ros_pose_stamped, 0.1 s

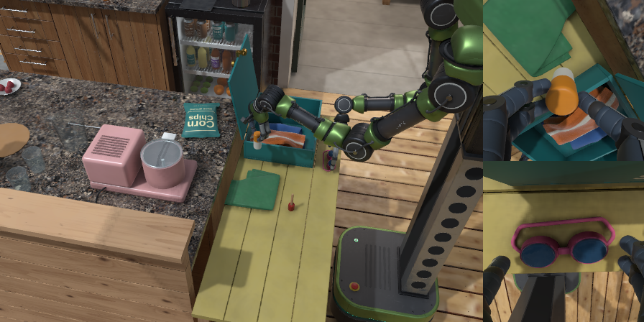R 347 -130 37, 6 -1 -100, 6 -100 1, 118, tips 0 -68 145, 12 67 147, -12 67 146. L 654 -12 214, 0 0 -100, 74 -67 0, 24, tips 0 21 145, 12 -21 147, -12 -19 146. Base. Camera 441 1347 1472, 14 -68 -72, -98 -20 -1
right_pose: {position: {x: 0.3466, y: -0.1302, z: 0.0370}, orientation: {x: 0.999, y: 0.028, z: 0.032, w: 0.004}}
right_gripper: {position: 0.1177}
right_thumb: {thumb_x: 0.0000, thumb_y: -0.0677, thumb_z: 0.1454}
right_index: {index_x: 0.0115, index_y: 0.0671, index_z: 0.1467}
right_middle: {middle_x: -0.0115, middle_y: 0.0671, middle_z: 0.1464}
left_pose: {position: {x: 0.6537, y: -0.0120, z: 0.2143}, orientation: {x: 0.914, y: 0.406, z: -0.001, w: 0.002}}
left_gripper: {position: 0.0243}
left_thumb: {thumb_x: 0.0000, thumb_y: 0.0211, thumb_z: 0.1452}
left_index: {index_x: 0.0115, index_y: -0.0213, index_z: 0.1469}
left_middle: {middle_x: -0.0115, middle_y: -0.0193, middle_z: 0.1464}
base: {forward: 0.0000, left: 0.0000, turn_left: 0.000}

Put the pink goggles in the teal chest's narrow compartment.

right_pose: {position: {x: 0.3473, y: -0.1296, z: 0.0254}, orientation: {x: 0.999, y: 0.028, z: 0.033, w: 0.004}}
right_gripper: {position: 0.1174}
right_thumb: {thumb_x: 0.0000, thumb_y: -0.0680, thumb_z: 0.1453}
right_index: {index_x: 0.0115, index_y: 0.0661, index_z: 0.1470}
right_middle: {middle_x: -0.0115, middle_y: 0.0666, middle_z: 0.1463}
left_pose: {position: {x: 0.6537, y: -0.0121, z: 0.2144}, orientation: {x: 0.914, y: 0.406, z: -0.001, w: 0.002}}
left_gripper: {position: 0.0090}
left_thumb: {thumb_x: 0.0000, thumb_y: 0.0110, thumb_z: 0.1422}
left_index: {index_x: 0.0115, index_y: -0.0120, index_z: 0.1445}
left_middle: {middle_x: -0.0115, middle_y: -0.0119, middle_z: 0.1440}
base: {forward: 0.0000, left: -0.0001, turn_left: 0.000}
